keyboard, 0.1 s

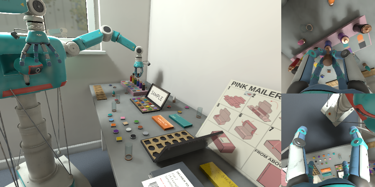R -430 95 651, 0 100 0, 63 0 78, 126, tips 0 -73 123, 72 0 123, 0 72 123, -72 0 123. L -9 272 1258, 1 100 2, 59 1 -81, 15, tips 0 14 122, 15 0 123, 0 -15 123, -13 0 122. Base. Camera 402, 1 33 94, 100 -4 0

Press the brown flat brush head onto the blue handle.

L> f3 x15
